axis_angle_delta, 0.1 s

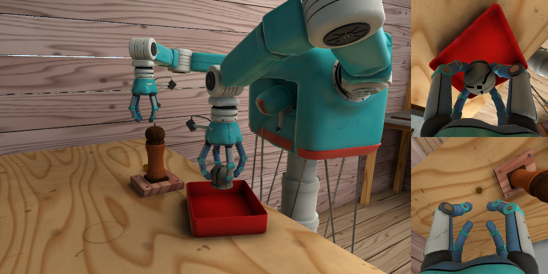R 504 -136 181, 0 0 -100, 85 53 1, 40, tips 0 -26 122, 26 0 122, 0 27 122, -27 0 122. L 356 211 102, 0 1 -100, 0 -100 -1, 50, tips 0 33 123, 33 0 123, 0 -31 123, -31 0 123. Camera 572 834 349, -26 -94 -24, -96 27 1

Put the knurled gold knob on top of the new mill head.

right position: 0.0 -0.3 -5.2; rotation: -0.73 0.31 0.61 0.6; gripper: 3.4; thumb: 0.0 -0.1 0.1; index: 0.1 0.0 0.1; middle: 0.0 0.1 0.1; ring: 0.0 0.0 0.1
left position: 0.0 0.0 0.0; gripper: 3.6; thumb: 0.0 -1.8 -0.7; index: -2.5 -0.4 -0.9; middle: 0.0 2.2 -0.9; ring: 2.2 -0.4 -0.8
